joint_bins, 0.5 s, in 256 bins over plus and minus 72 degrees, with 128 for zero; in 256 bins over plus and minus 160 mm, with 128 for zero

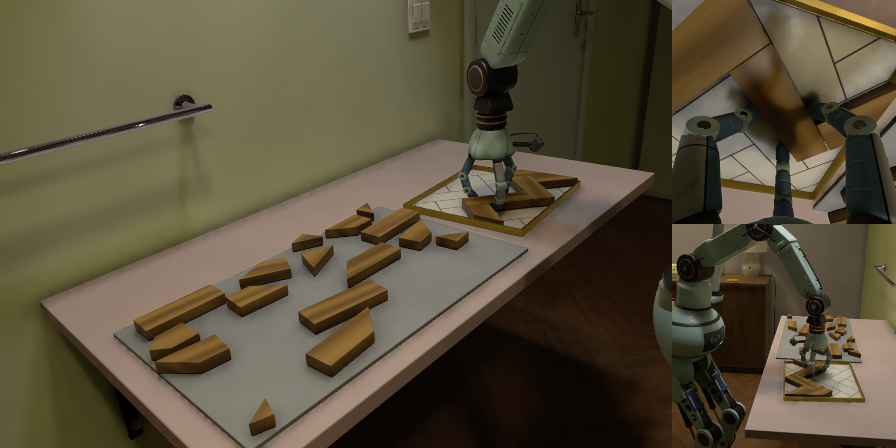R joints 2 48 89 0 36 -103, 532 -26 27, -1 -1 -100, -18 98 -1, 59, tips 0 -38 146, 35 18 147, -31 16 146. Torso joints 268. Base. Camera -378 674 478, 86 -32 -40, -39 -92 -9

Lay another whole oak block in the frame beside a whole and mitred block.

127 121 131 128 131 130 189 128 109 128 144 138 127 109 139 128 128 128 128 128
